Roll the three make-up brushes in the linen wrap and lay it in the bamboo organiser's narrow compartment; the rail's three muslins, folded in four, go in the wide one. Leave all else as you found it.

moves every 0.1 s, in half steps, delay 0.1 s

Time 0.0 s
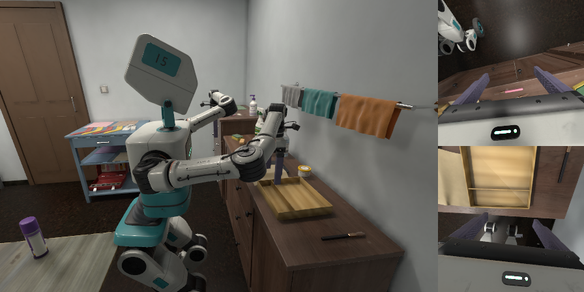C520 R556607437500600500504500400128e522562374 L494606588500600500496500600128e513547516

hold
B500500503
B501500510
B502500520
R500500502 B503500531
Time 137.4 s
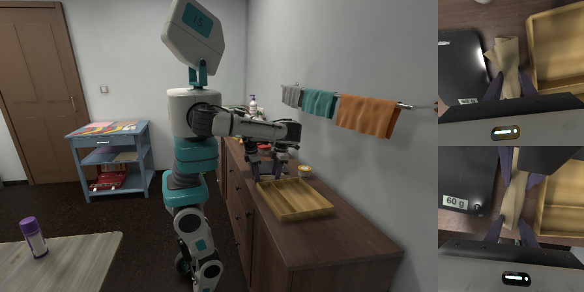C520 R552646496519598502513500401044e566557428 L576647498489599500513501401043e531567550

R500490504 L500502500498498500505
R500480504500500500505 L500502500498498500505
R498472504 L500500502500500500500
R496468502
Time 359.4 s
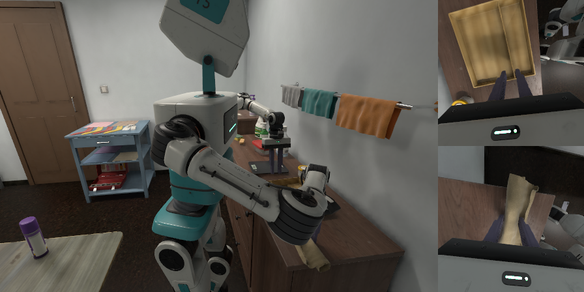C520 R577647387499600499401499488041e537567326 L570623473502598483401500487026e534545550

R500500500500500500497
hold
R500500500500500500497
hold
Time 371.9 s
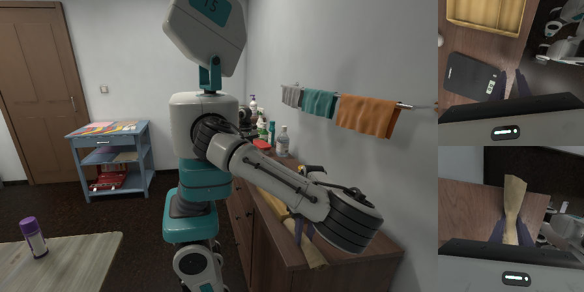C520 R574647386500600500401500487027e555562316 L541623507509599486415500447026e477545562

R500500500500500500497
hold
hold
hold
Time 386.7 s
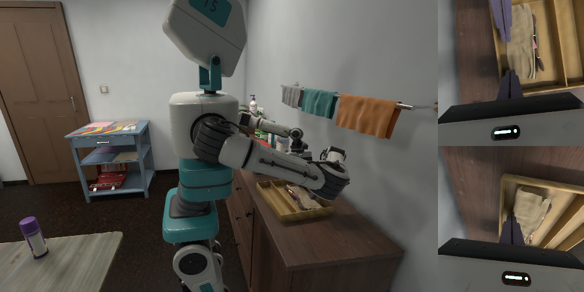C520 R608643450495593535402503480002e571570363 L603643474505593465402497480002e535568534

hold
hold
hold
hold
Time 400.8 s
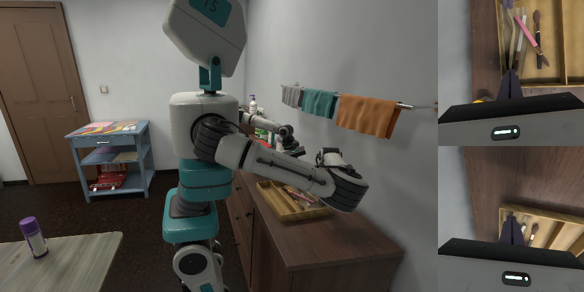C520 R612637431519595526404523485002e570564345 L603636478527592473406520473002e526563544

R502458500501502488500 L502458500501498490500
R500456500501502490500 L500458500501498490500
R500458500501504490500 L500456500501496490500
R500458500501504490500 L500456500501496490500
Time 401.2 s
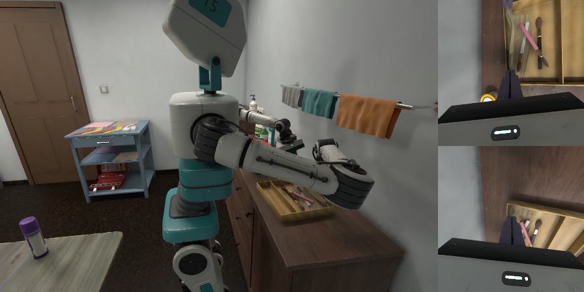C520 R612628432528592527406532488002e570561342 L603627478535590475408528471002e524560547

R500456500501502490500 L500458500501498490500
R500456500501502490500 L500458500501498490500
R500456500501502490500 L500458500501496492500
R498458500501502492500 L500458500501498494500
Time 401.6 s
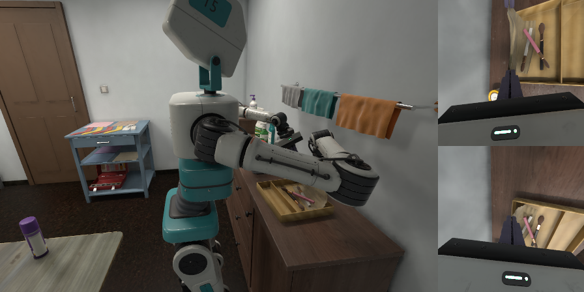C520 R612618432536589527409539490002e570557340 L603617478543587476412535469002e522557549

R498460498 L496460500
R496458500500500498500e502474496 L494460499500498498500
R490458499500500498500 L490458497
R488460497500502498500 L488460497500500498500
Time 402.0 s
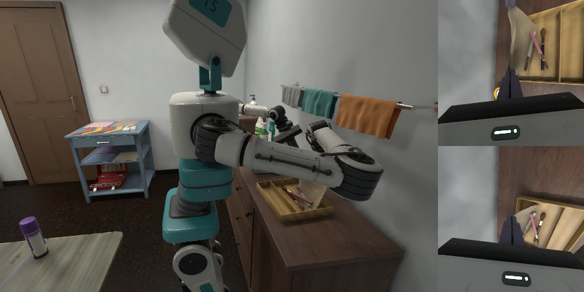C520 R612608431539588527410542491002e571552339 L602608478545586477413537468002e521553550

R486462496500502498500 L486462496
R484462498500500500500 L482464496500500502500
R476466495499498506500 L474468495499502508500
R470468495499496512500 L470470495499504512500
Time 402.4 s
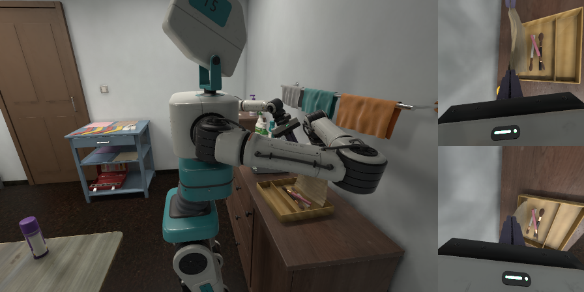C520 R608600431539588527410543491002e571548338 L598599477545586477413537468002e521550551

R467474492496496514500 L467474492498504514500
R465476492496496514500 L465478492498504514500
R463480492498498514500 L463480490499506512500e498482504
R459484491498498514500 L459484491499506512500
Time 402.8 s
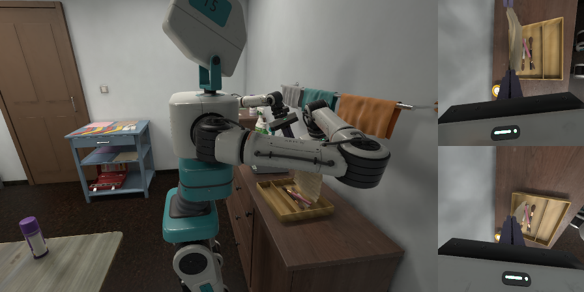C520 R600594429529592527406533488002e571545338 L590593476535590475409528471002e521546551

R457490491498496514500 L457492491498504514500
R455496491498496514500 L457496491498504516500
R455498491498496514500 L455498491498504514500
R455500491496496516500 L455500489498504514500
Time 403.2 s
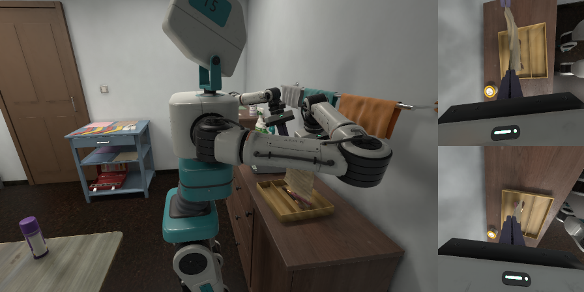C520 R590592427519594527404523486002e570544336 L581592474525593473405518474002e520545551

R455500491496496516500 L455502491498504514500
R455500491498496514500 L455500491498506514500
R455502489498496514500 L455500491498506514500
R455502489498498514500 L455500489498504514500
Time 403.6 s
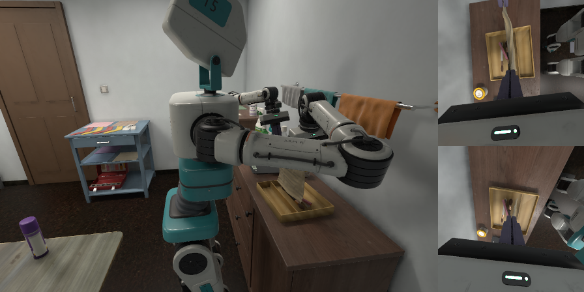C520 R580592425508596525402513482002e569545335 L570592472515595471403508477002e519545552

R455502491498498514500 L455502489498504514500
R455502491498496514500 L457502491498504514500
R455502491496496514500 L457502491498504514500
R457502491496496514500 L457504491498504514500
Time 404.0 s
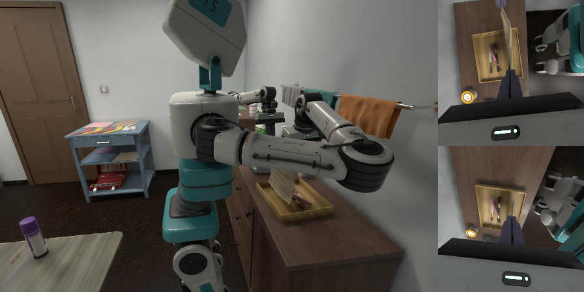C520 R570592423497597524402502480002e569545334 L560592469504595470402498480002e519545552

R466502494499498512500 L466504494499504510500
R478502496e497494492 L478502496499502506500
R488500497500498504500e498492496 L488500497
L496500500500500502500
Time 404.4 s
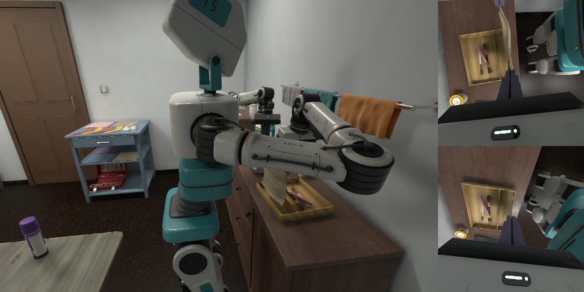C520 R563592421491597523402496479002e569545333 L554592468497595469402491482002e518545552

hold
hold
hold
hold
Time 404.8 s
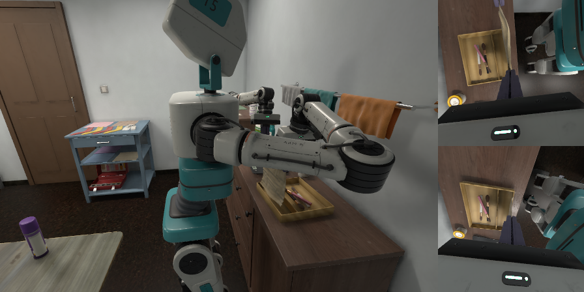C520 R563592421490597523403495478002e569545333 L554593468497595469402491482002e518545552

hold
hold
hold
hold
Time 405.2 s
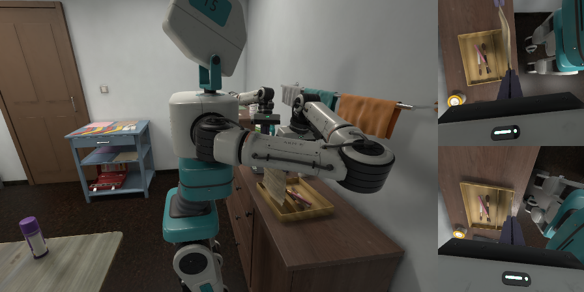C520 R563592421490597523403495478002e569545333 L554593468497595469402491482002e518545552

hold
hold
hold
hold
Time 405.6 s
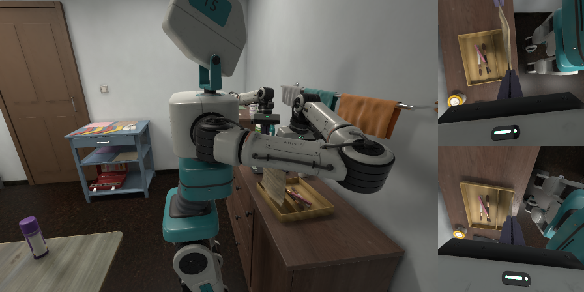C520 R563592421490597523403495478002e569545333 L554592468497595469402491482002e518545552

hold
hold
hold
hold
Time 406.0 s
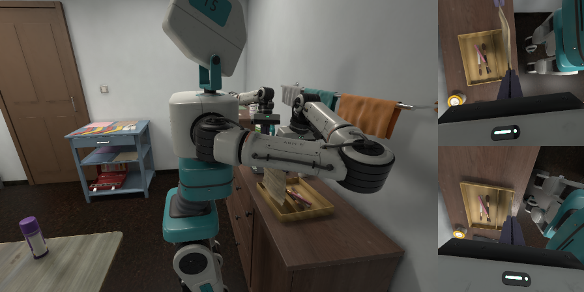C520 R563592421490597523403495478002e569545333 L554592468497595469402491482002e518545552

hold
hold
R490502499500500502500 L490500497500502502500
R478502496499500506500 L478502496499502506500
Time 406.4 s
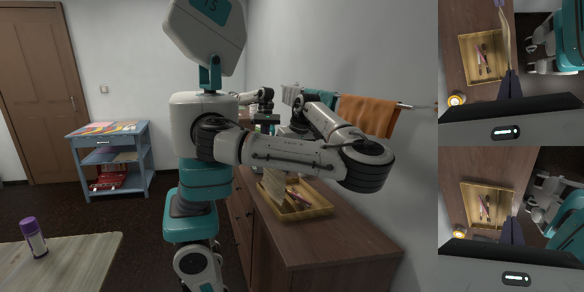C520 R563592421490597523403495478002e569545333 L553592468497595469402491482002e518545552

R469502492499498510500 L468502494499502510500
R467504492499496512500 L467504492497504512500
R474512495499496512500 L475512493497504512500
R482520496499498510500 L482520496499504510500e502502498
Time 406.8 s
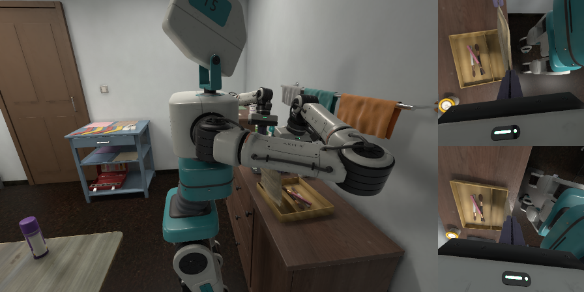C520 R557593420482596522404488476002e568547332 L547593467489594468403484485002e518547552

R488528499499498508500 L488528499499504508500
R494534499499498506500 L494532499
R504534500500500500500 L504534500
R510532501500502496500 L510532501500498498500
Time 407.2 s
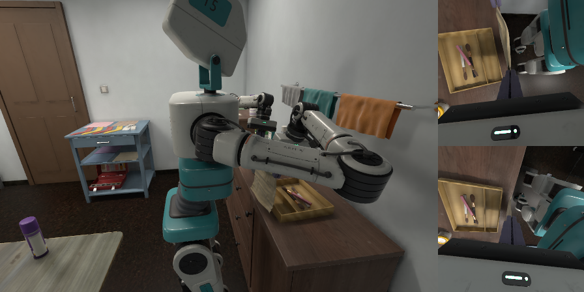C520 R555600420477595521405482475002e568551332 L545600466484593467403479487002e518549552

R512524503 L512524503500498496500
R514514504500500496500 L514514504502498496500
R518506504 L518508504502498496500
R522504504500502496500 L522504504504500496500
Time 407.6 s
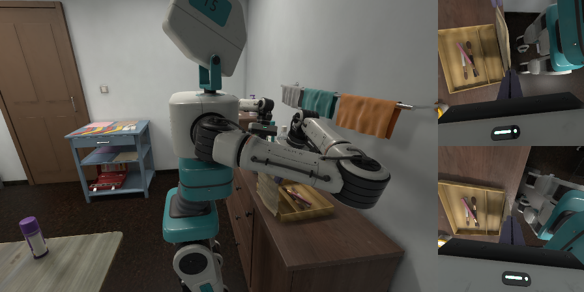C520 R557604420480596521404485476002e567553332 L548605467487594468403481485002e518550552

R528506505501502494500 L528506505504500496500
R533510508501502494500 L533510508505498494500
R533516508501502494500 L531518508505498492500
R530522505501502492500 L529522507503498492500
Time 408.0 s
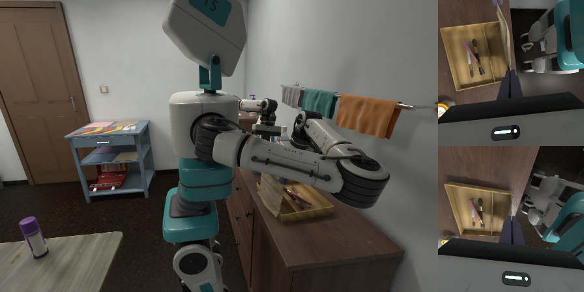C520 R564606422483596522403489477002e568553333 L554606468490595471402485484002e521551551

R526526505501502490500 L526526505501498492500
R522530504501502492500 L522528504501498492500
R520530504503502492500 L520530504501496492500
R518532504503502492500 L518532504501496492500
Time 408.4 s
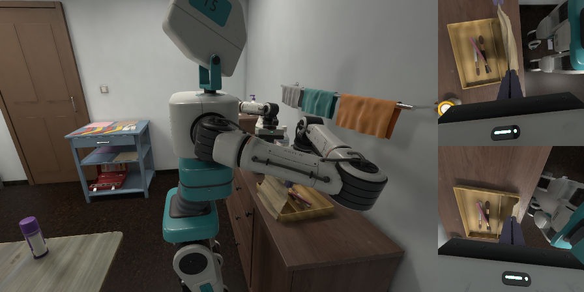C520 R569612423490597523403495478002e567556333 L560612469496596472402491482002e520553550

R514534504501502494500 L516532504501498492500
R512532501501502494500 L514534504501498494500
R512534501501502494500 L512534503501498494500
R512534501501502494500 L510534501501500494500
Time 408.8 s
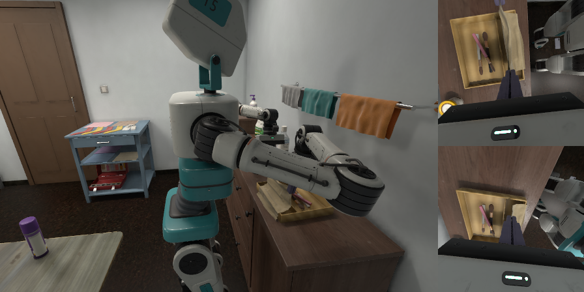C520 R573620423495597524402500480002e567559333 L563620470501596472402496480002e519556550

R512534503 L510534501500500496500
R512534503500500498500 L512534501
R512532503 L514532504
R516530504 L516532504
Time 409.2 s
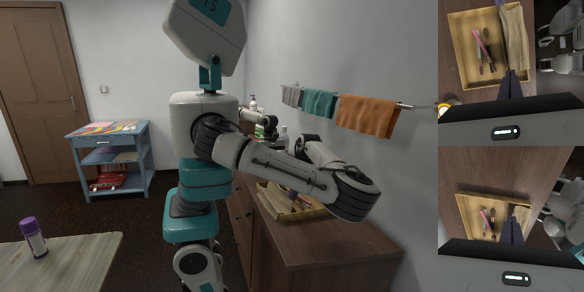C520 R575628424497597524402502480002e566563334 L566628471503596473402498480002e519559550

R520528504 L518530504e509504495
R524526505 L524524505
R524526505 L525522507
R524526505 L524526505
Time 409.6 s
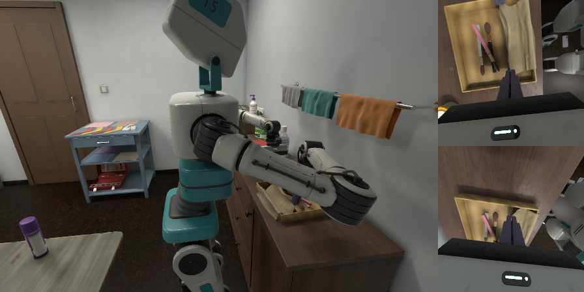C520 R580634425497597524402502480002e566566336 L570634472503596473402498480002e521561548

R522528504e503504510 L522528504
R518528504 L518528504
R510522503 L510524501
R504516500 L502516500
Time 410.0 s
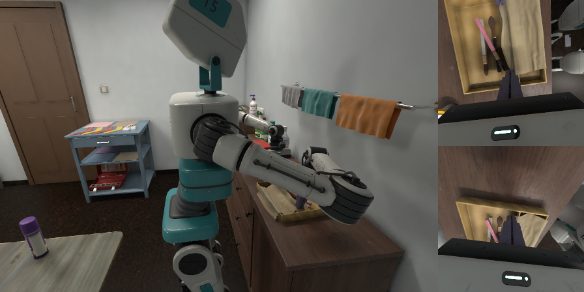C520 R584640426497597524402502480002e567567338 L574640472503596473402498480002e523564546

hold
L500502502
hold
hold
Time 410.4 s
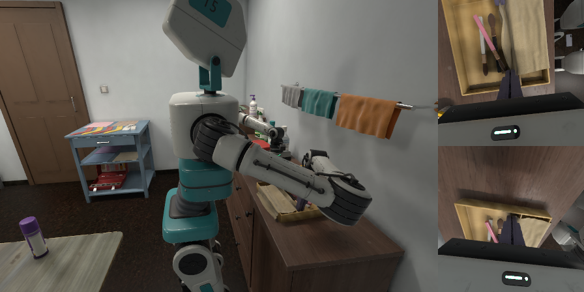C520 R584641426497597524402502480002e566568338 L574642473503596473402498480002e523564546

R498502500500500500511 L500500500500500500511
hold
hold
R500498500
R500488496 L500488500
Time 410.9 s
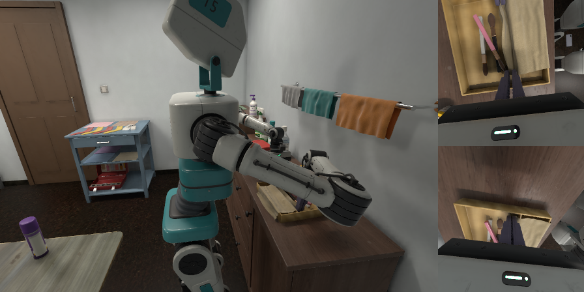C520 R584642426497597524402502480013e566568337 L574642473503596473402498480013e523564546

R501474494500500500506 L498474504
R500466496498500500500 L497464510
R504464504494500499509 L494460515500500500503
R508472521492500499500 L491466525502500500500
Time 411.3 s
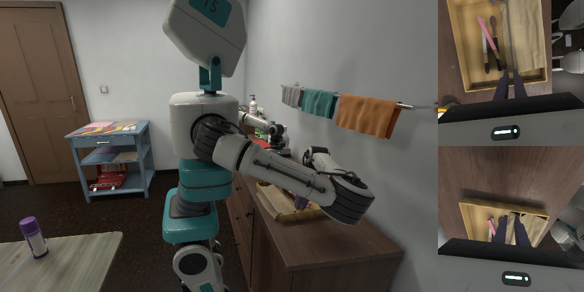C520 R584636425498597523402502480028e568564338 L574636474504596473402498480016e521561548

R512480534490502501507 L486474533
R514488540490502501500 L482480538502500502500
R513492542490502499507 L479484540502500502504
R513498542490502497500 L479488540502500500500
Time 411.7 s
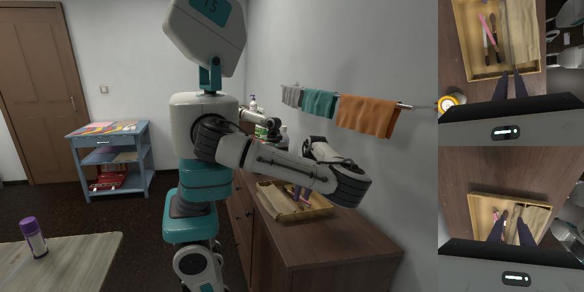C520 R587632432497599516402500481042e572562350 L571630482503597474402498480020e515557553

R513500542490502497504 L477492540502500500500
R514504540488502499500 L477496540502500500500
R514508540488502499504 L478498538
R512514540490502497500 L483498530
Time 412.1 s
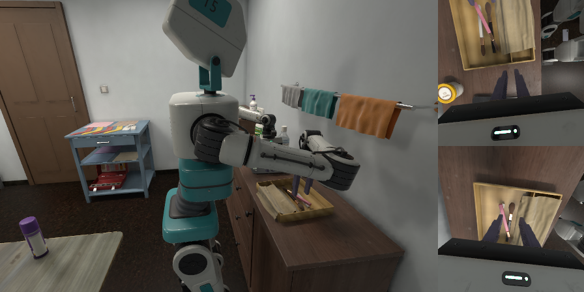C520 R590632441498600507402500483050e574561366 L566628491504597475402499480020e506555557

R510516535490502497500 L490498521
R509514527492502497500 L495500509502500502500
R506510519
R503506508
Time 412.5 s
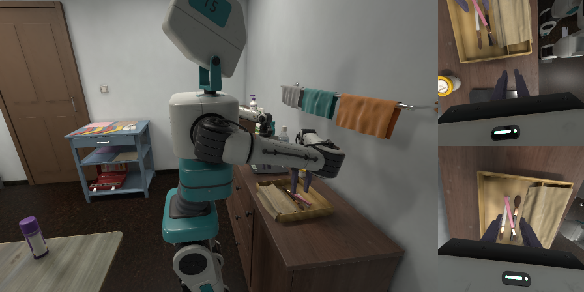C520 R592635449500600500401500484050e573561376 L564628494503597476402498480020e504554558

R502502502500500500503
R500500500
hold
hold
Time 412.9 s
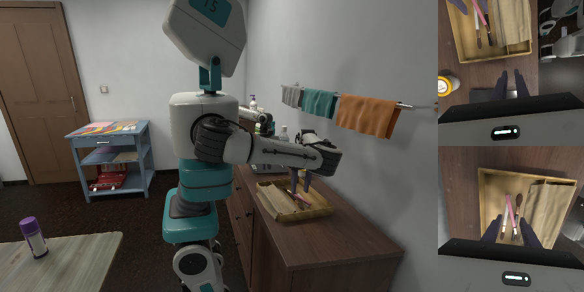C520 R592636449500600500401500484053e573561377 L564628494503597476402498480020e504554558

hold
R500508504
R499516508
R499524510
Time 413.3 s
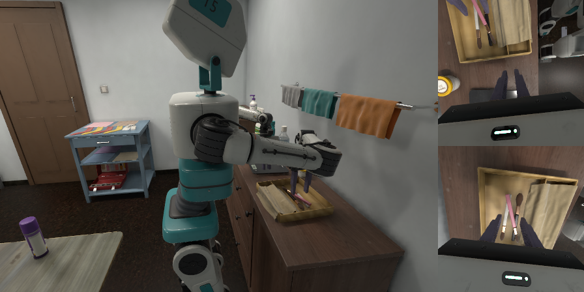C520 R592638450500600500401500484053e573562378 L564628494503597476402498480020e504554558

R499528508
R500530502
R500528500
R500522500
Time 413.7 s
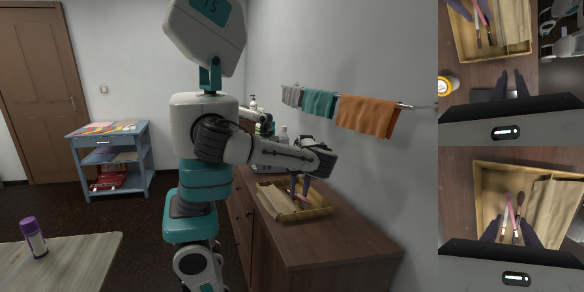C520 R592644451500600500401500484053e571565379 L564628494503597476402498480020e504554558

R500514500
R500508502
hold
R500500500
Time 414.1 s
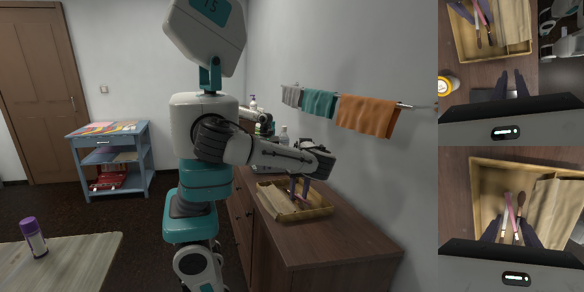C520 R592646451500600500401500484053e571566380 L564628494503597476402498480020e504554558

R500498498500500500497
hold
hold
hold
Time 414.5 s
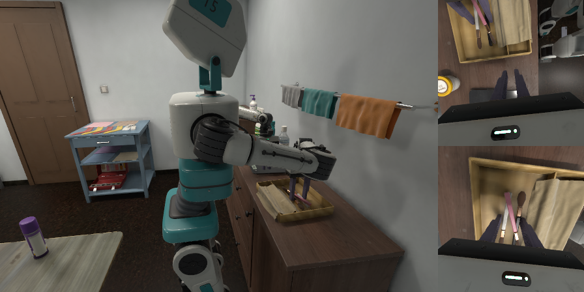C520 R592646451500600500401500484053e571566380 L564628494503597476402498480020e504554558

hold
R500500500500500500496
hold
hold
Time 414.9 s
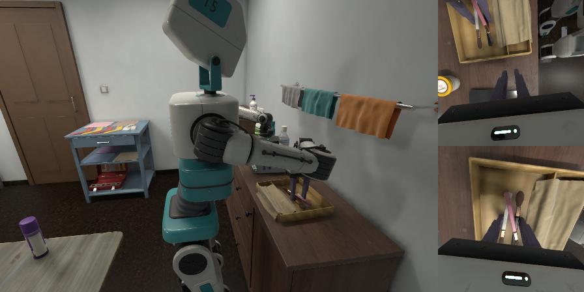C520 R592646451500600500401500484046e571566380 L564628494503597476402498480020e504554558

R500500500500500500497
hold
R500500500500500500497
hold
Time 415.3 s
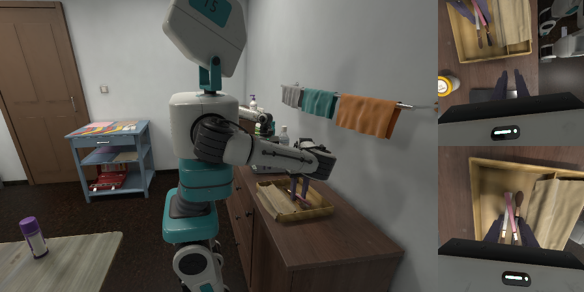C520 R592646451500600500401500484040e571566380 L564628494503597476402498480020e504554558

R500500500500500500497
hold
R500500500500500500497
hold
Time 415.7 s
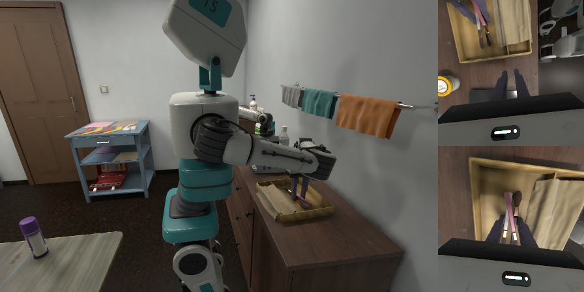C520 R592646451500600500401500484034e571566380 L564628494503597476402498480020e504554558

R500500500500500500497
hold
R500500500500500500497
hold
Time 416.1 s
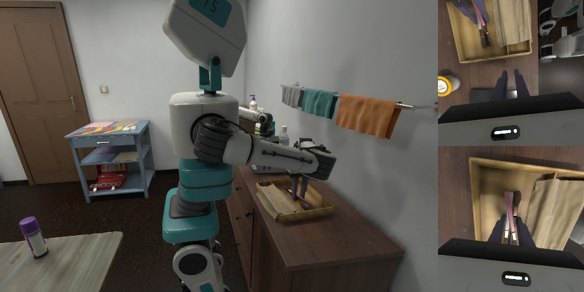C520 R592646451500600500401500484028e571566380 L564628494503597476402498480020e504554558

R500500502500500500497
hold
R500502500500500500497
R500502500500500500497
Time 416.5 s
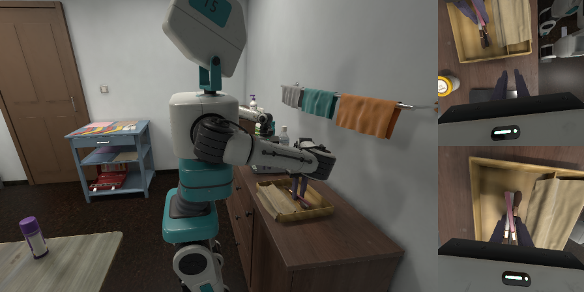C520 R592646451500600500401500484027e571566380 L564628494503597476402498480020e504554558

R500500500500500500497
hold
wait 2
R500502500500500500497
hold
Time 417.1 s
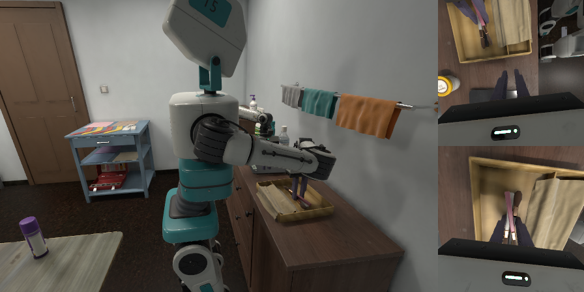C520 R592646451500600500401500484027e571566380 L564628494503597476402498480020e504554558

hold
hold
hold
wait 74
R500488500
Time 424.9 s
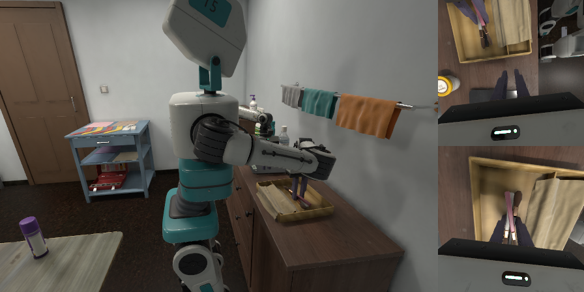C520 R592646451500600500401500484027e571566380 L564628494503597476402498480020e504554558

R500474500
R500462500
R494458497
R483462492500498500500
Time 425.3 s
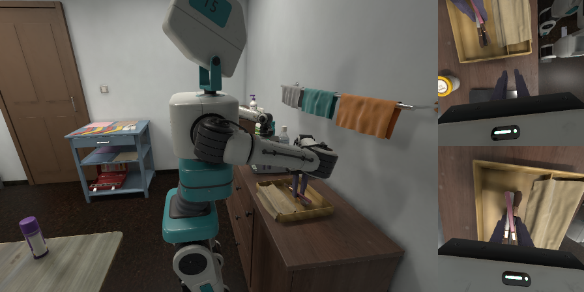C520 R592640451500600500401500484027e572562378 L564628494503597476402498480020e504554558

R473472487500496500500
R466482484500494500500
R462488482
R458494483498498502500
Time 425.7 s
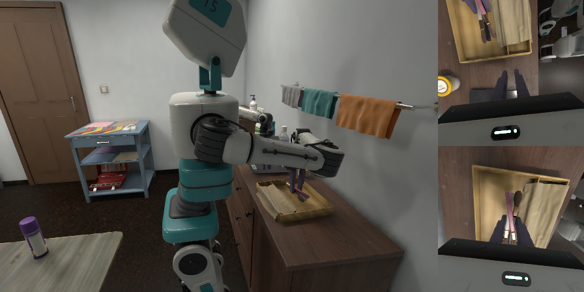C520 R585634448501600501402501481027e574561373 L564628494503597476402498480020e504554558

R457496485498498502500
R455500489
R455502491
R457502491
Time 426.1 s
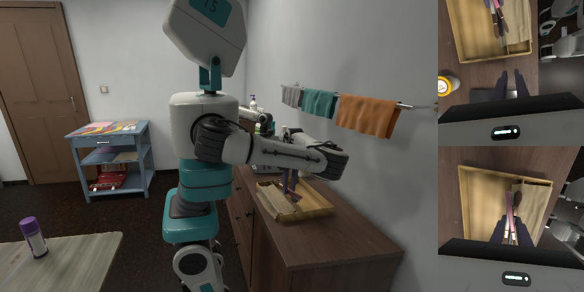C520 R576634445500600500402500480027e574561370 L564628494503597476402498480020e504554558

R457502491
R459510491
R465518492
R476518495
